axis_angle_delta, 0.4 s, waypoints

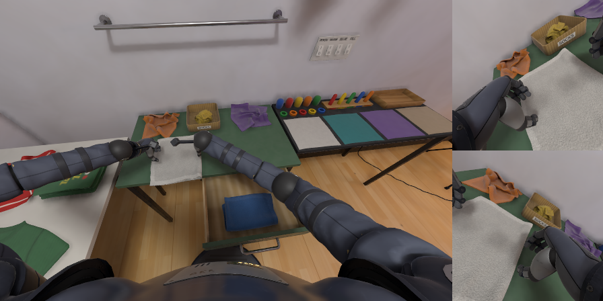R 585 135 876, 3 14 -99, 99 15 5, 43, tips 15 18 124, 21 75 126, 4 76 125, -12 76 122, -28 78 110. L 555 331 876, 7 -14 -99, -99 -15 -5, 42, tips 15 -18 124, 21 -76 125, 4 -75 125, -12 -76 122, -27 -77 109. Base. Head 0 52. Camera 125 1 1458, 62 0 -79, 0 -100 0

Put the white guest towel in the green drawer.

right position: 2.5 2.8 -4.3; rotation: 0.54 0.82 0.20 0.4; gripper: 4.3; thumb: 0.0 0.0 0.0; index: 0.0 0.0 0.0; middle: 0.0 0.0 0.0; ring: 0.0 0.0 0.0; little: 0.0 0.0 0.0
left position: 2.4 2.4 -4.3; rotation: 0.87 0.39 -0.30 0.4; gripper: 4.2; thumb: 0.0 0.0 0.0; middle: 0.1 -0.1 0.0; ring: 0.0 0.0 0.0; little: 0.0 0.0 0.0
base: 0.0 0.0 0.0
head: 0.1 0.0
